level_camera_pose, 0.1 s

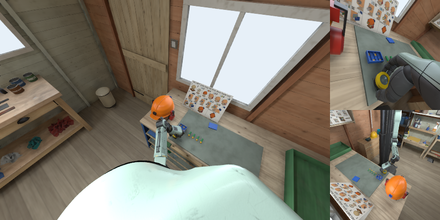R 95 921 444, -1 100 -1, 99 1 15, 60, tips 19 16 149, 31 95 150, 8 96 150, -13 48 79. Base. Head -36 52. Camera 981, 0 78 62, 100 0 0
R524730361499600499599501515060t500500500i500500500m500500500r500500500 B500500500 E500500

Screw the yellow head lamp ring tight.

R524731361500600500589500545060 E501500
